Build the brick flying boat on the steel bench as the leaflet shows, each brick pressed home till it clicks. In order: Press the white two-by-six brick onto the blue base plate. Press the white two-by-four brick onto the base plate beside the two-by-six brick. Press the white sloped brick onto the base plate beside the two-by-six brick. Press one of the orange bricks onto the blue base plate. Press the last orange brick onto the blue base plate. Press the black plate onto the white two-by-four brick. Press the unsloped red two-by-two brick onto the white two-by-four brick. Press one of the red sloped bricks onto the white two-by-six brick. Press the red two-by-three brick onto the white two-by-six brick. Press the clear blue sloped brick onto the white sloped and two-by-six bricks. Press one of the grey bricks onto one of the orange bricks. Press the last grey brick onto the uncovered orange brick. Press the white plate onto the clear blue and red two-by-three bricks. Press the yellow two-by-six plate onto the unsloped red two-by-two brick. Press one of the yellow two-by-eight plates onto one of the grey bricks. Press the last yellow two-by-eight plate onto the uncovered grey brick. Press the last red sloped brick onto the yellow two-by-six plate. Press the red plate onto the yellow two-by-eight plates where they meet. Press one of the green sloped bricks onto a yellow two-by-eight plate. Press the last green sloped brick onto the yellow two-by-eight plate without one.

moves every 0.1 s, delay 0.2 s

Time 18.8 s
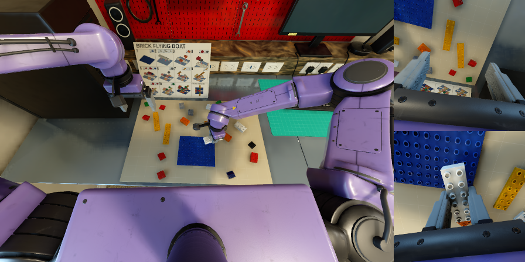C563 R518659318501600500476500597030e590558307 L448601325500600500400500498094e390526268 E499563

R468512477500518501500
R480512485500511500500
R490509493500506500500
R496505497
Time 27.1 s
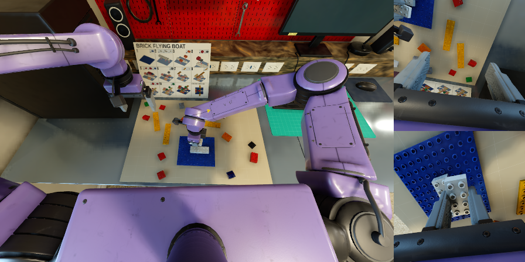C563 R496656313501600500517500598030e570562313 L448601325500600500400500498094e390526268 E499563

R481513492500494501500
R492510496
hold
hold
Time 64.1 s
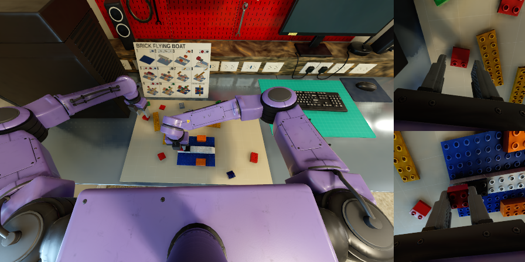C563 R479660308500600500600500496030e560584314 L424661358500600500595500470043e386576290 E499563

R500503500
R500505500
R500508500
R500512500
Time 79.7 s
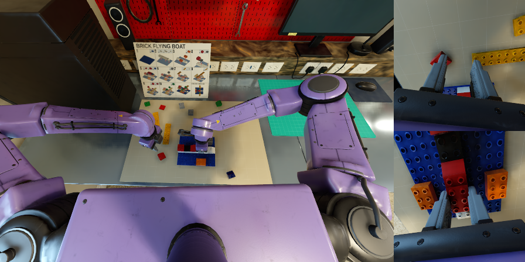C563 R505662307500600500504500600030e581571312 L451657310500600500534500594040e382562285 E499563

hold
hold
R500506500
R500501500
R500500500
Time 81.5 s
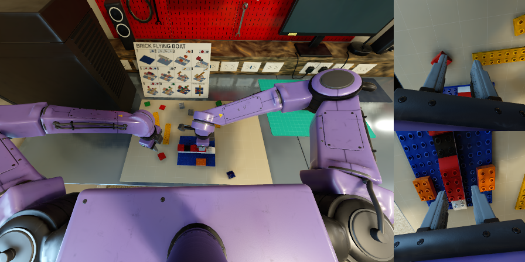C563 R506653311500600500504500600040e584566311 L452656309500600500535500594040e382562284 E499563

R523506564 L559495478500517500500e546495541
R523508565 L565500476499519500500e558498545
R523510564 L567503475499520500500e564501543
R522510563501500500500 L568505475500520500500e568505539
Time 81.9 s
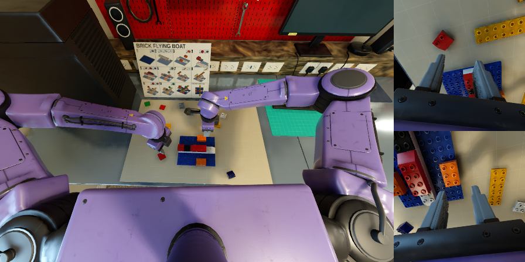C563 R512652329500600499504501600040e587565309 L464652305500600500547500589047e391559293 E499563

R520509558 L568506474500520499500e570508532
R517507550 L568506474500520499500e570511526
R513506539 L568506474500520499500e572513519
R510504529 L568505474500520499500e571514513
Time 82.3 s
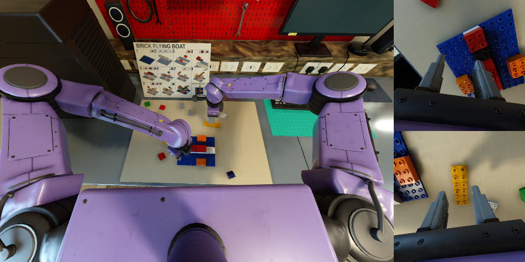C563 R520655349500600499505501600040e586568310 L486654297499600500565500576047e412559306 E499563

R506503517 L568505474500520499500e571516507
L568506474500519499500e568518502
L568506475500519499500e568519496
L567507475500519499500e565520491
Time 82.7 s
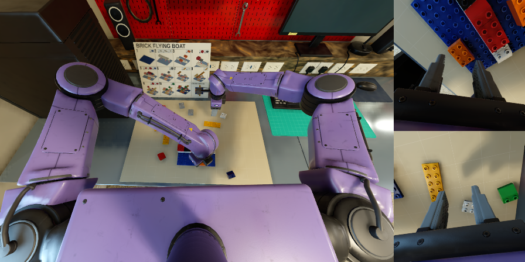C563 R523657360500600499505501600040e583570311 L507655289499600500580501560047e436563311 E499563

L561508477500518499500e558521488
L554509480500516499500
L541510485500512499500
R499500500 L529511490500509499500
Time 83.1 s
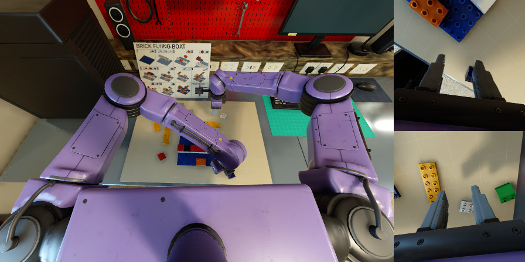C563 R524657361500600500505500600040e583570311 L528658281499600500591501542047e457570309 E499563

L516509495
hold
hold
hold
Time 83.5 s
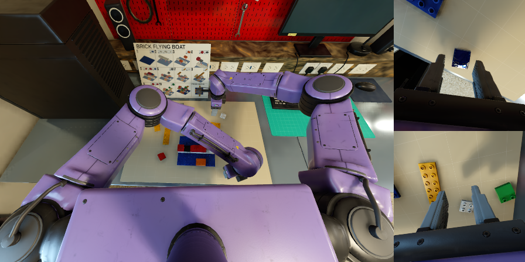C563 R523657361500600500505500600040e583571311 L539661277500600500595500531047e467575306 E499563

L500500500
hold
L500500499500499500500e500504500
L500500499500497500500e500505500
L500500499500496500500e497508501
Le500504500
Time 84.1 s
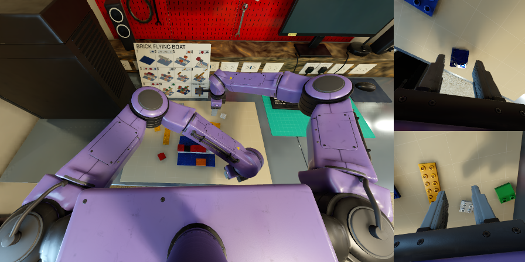C563 R523657361500600500505500600040e583571311 L540662276500600500595500531047e468575305 E499563

hold
hold
hold
hold
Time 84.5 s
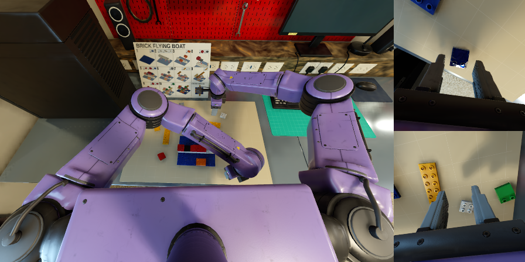C563 R523656361500600500505500600040e583570311 L540661276500600500594500534047e467576306 E499563

L500500499
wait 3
L500506500500501500500e498512500
L500512500500502500500e497524499
L500518501500503500500e496525499
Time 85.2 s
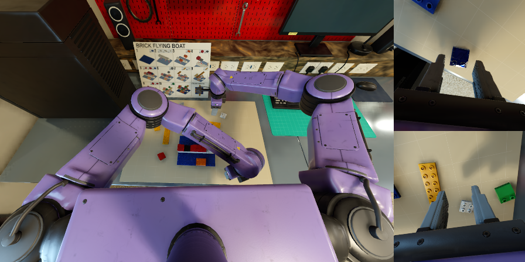C563 R523656361500600500505500600040e583570311 L540661276500600500594500534047e468576306 E499563

L500520500e498521498
L500516501
L500510500
hold
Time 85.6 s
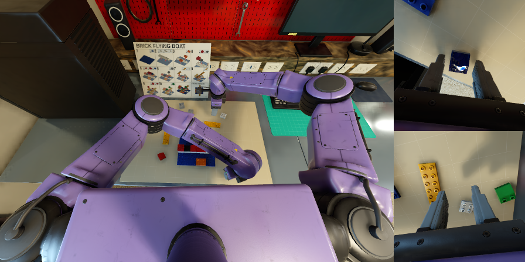C563 R523657361500600500505500600040e583570311 L540667276500600500595500532047e467583305 E499563

L500502500
hold
L500500500500500500460
L500500500500500500460
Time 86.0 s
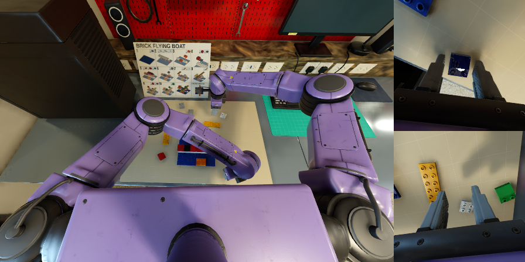C563 R523657361500600500505500600040e583570311 L540668276500600500595500531047e467584305 E499563

L500500499500500500460
L500500500500500500490
L500500500500500500490
L500500500500500500490
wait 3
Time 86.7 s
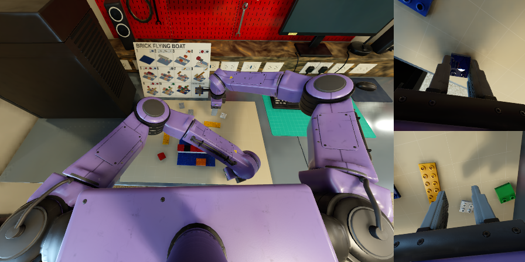C563 R523657361500600500505500600040e583570311 L540669276500600500595500531030e467584305 E499563

hold
L497495502500506500500
L495489505500513500500
L490484512500525500500e485494507
L485481518500535500500e477497509
L481481523500543500500e472498510
L479481525500547500500e468499510
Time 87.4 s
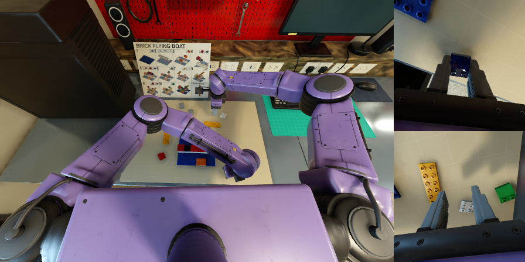C563 R523657361500600500505500600040e583570311 L539666278500600500598500520030e465583306 E499563

L478482527500549500500e467499509
L478482527500550500500e469500507
L477483528500550500500e468500506
L477484528501550500500e467500505
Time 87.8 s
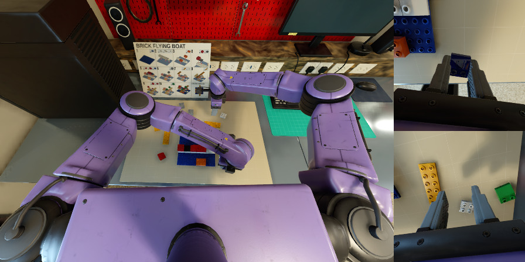C563 R523657361500600500505500600040e583570311 L533660285500600500596499471030e455583309 E499563

L477485528501550500500e469503503
L476487529500550501500e469503502
L476489529500550501500e470507500
L477493528500548501500e471508499
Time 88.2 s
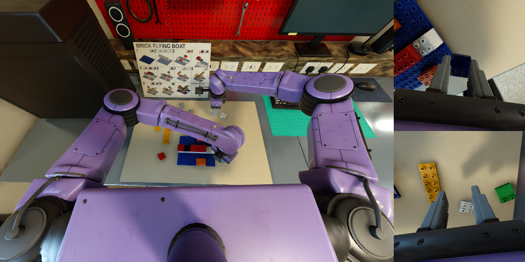C563 R523657361500600500505500600040e583570311 L526654294501600500566500425030e445583311 E499563

L480500525500543500500e476510498
L484506520500536500500e481513497
L489512513500525500500
L494513507
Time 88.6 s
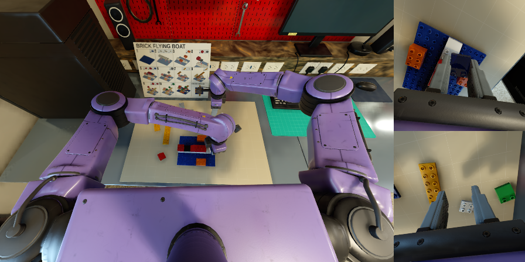C563 R523657361500600500505500600040e583570311 L518652303500600500519500402030e435585311 E499563

L498511502501506500500
hold
hold
hold
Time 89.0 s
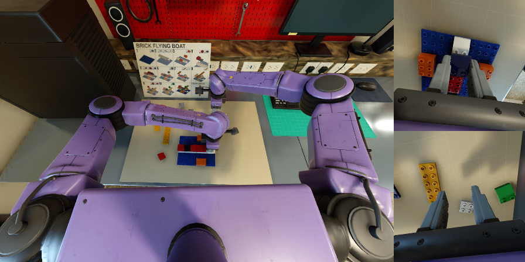C563 R523656361500600500505500600040e583570311 L516655307500600500497500400030e432589310 E499563

hold
L500504499
L500507499
L499511499
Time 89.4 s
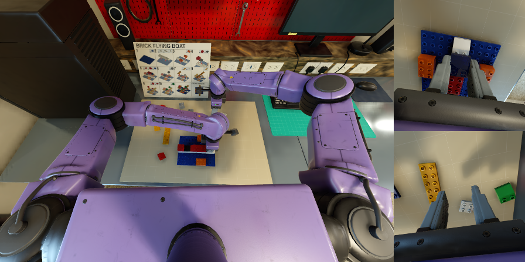C563 R523656361500600500505500600040e583570311 L516656307500600501496501400030e432589310 E499563

L499512500
L499511500
L499509500
L500508500500501500500
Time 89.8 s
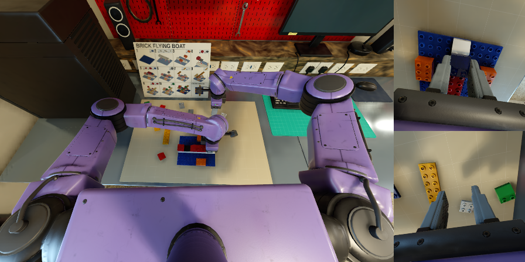C563 R523656361500600500505500600040e583570311 L515659306500600500496500400030e433590309 E499563

L500508499e500509497
L500510499
L500514499
L500513499499500500500
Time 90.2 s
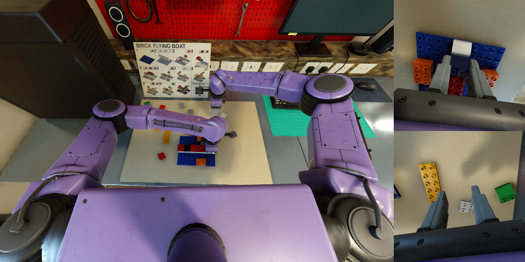C563 R523657361500600500505500600040e583570311 L515662307500600501496501400030e433592309 E499563

L500512499
hold
hold
L500506499
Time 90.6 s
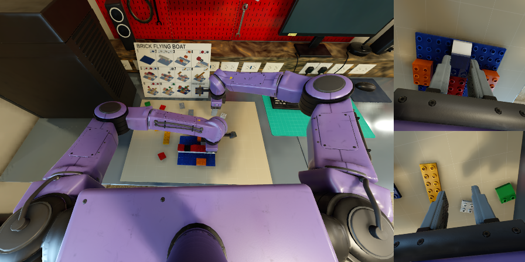C563 R524657361500600500505500600040e583570312 L516663307500600501495501400030e433594309 E499563

L500501499
L500500499
L500500499499500500510
hold
hold
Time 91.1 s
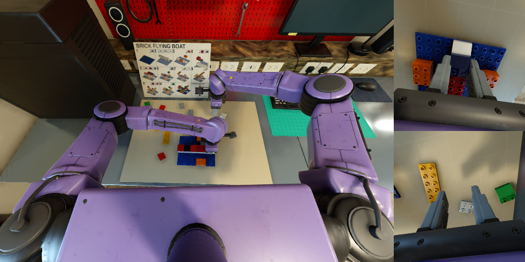C563 R523657361500600500505500600040e583570311 L515662306500600500496500400030e433593309 E499563

L500499500
L500498501
L499490501
L497480502500499500500
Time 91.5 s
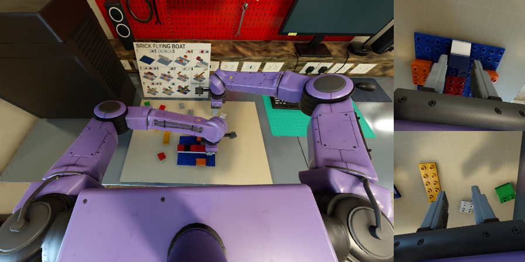C563 R523657361500600500505500600040e583570311 L515662306500600500495500400040e433593309 E499563

L488474507500495500500e486484503
L476474515500490500500e475483501
L460480524500485500500e460488496
L449487531500482500500
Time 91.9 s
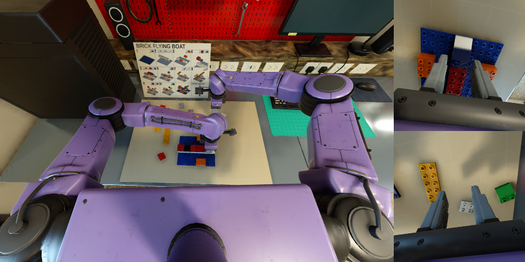C563 R523657361500600500505500600040e583570311 L513656308500600500498500400040e431590310 E499563

L442495536500479500500
L439500537500479500500e449493484
L439503537500478500500e451496481
L439503537500478501500e455499479
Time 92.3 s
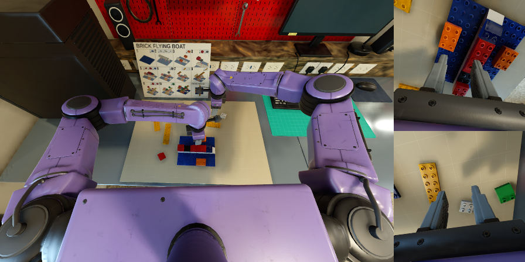C563 R523657361500600500505500600040e583570311 L498652317501600500518500402040e417586308 E499563

L438504537500478501500
L438504537500478501500
L438504537500479500500
R499500500 L439504538500479500500e472497480
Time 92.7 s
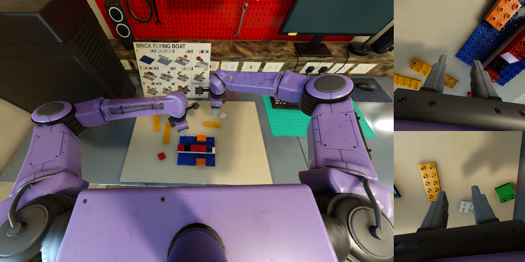C563 R523657361500600500505500600040e583570311 L478653329500600500542500409040e402585301 E499563

R491501501 L439504538500479500500e476500481
R481503503500500500507 L439504538500478500500
R466505506 L438504537500478501500
R454507508 L439504537500479501500
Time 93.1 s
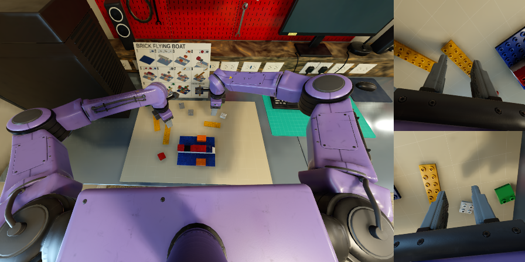C563 R522657361500600500505500600040e582570311 L459655342501600500562499421040e392584295 E499563

R445508510 L443504534501480501500
R442508510 L451504530501483500500e493500493
R446507509 L461502523501486500500e496502496
R452506507501501501500 L472501517500490500500e498504497
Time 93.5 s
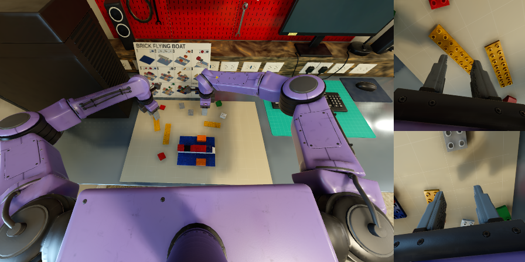C563 R508659364501600500505500600047e571573314 L440656353500600500578500438040e388583291 E499563

R463505506 L483500510e499503498
R473503505 Le500500500
R484502503
hold
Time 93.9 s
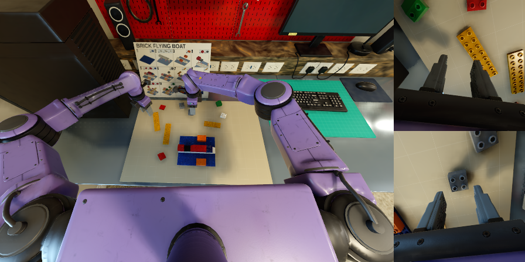C563 R493661366500600500505500600047e554578314 L431657359501600500585499447040e387583290 E499563

R497500500500500500500
hold
hold
hold
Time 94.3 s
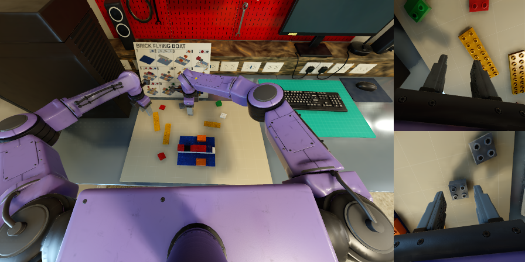C563 R490661367500600500505500600047e549580313 L430656359500600500585500447040e387583290 E499563

R501507499
R502513499500499500500
R502519499
R502519499
R501515500
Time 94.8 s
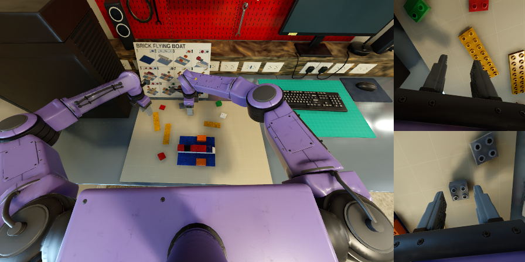C563 R490663367500600500505500600047e549581313 L430656359500600500585500447040e387583290 E499563

R500510500
hold
R500502499
hold
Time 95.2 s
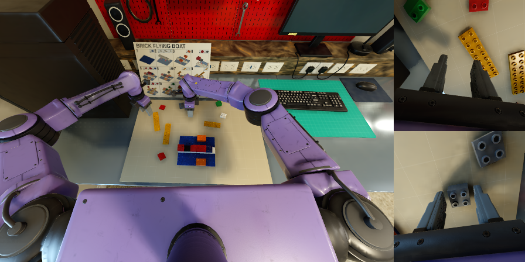C563 R491668367500600500505500600047e548584312 L430656359500600500585500447040e387583290 E499563

R501500499500500500460
R500500500500500500460
R500500500500500500460
R500500500500500500490
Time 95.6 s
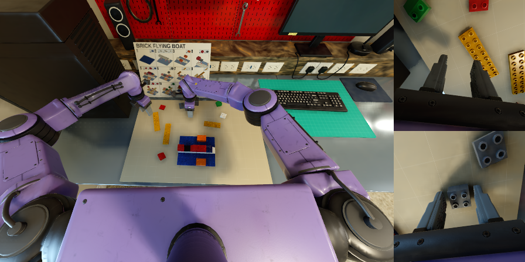C563 R491669366500600500505500600046e548584312 L430656359500600500585500447040e387583290 E499563

R500500500500500500490
R500500500500500500490 L500500500
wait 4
R502493493
R505487484
R510481468
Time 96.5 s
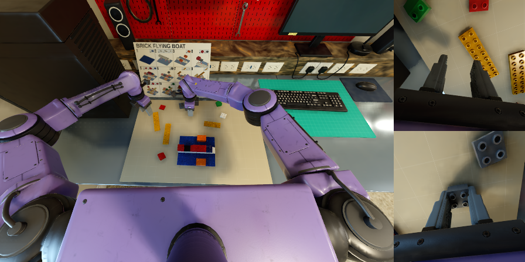C563 R491669367500600500505500600030e547584312 L430657359500600500585500447040e387583290 E499563

R515479454
R519480442
R521481436
R521484433
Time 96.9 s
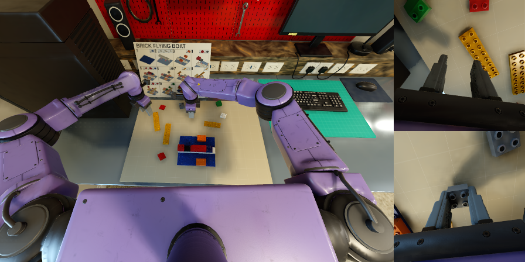C563 R493664359500600501505499600030e557578314 L430657359500600500585500447040e387583290 E499563

R520486434e541483494
R518491440e533489494
R516496448e524495495
R511501462
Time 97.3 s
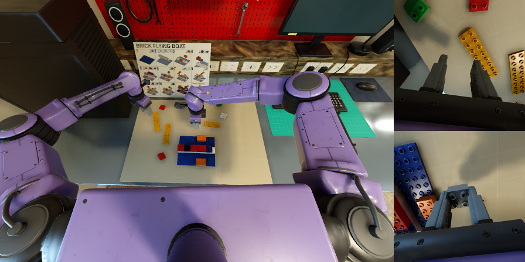C563 R499658338500600501504499600030e573570314 L430656359500600500585500447040e387583290 E499563

R508506474
R504506486
hold
hold
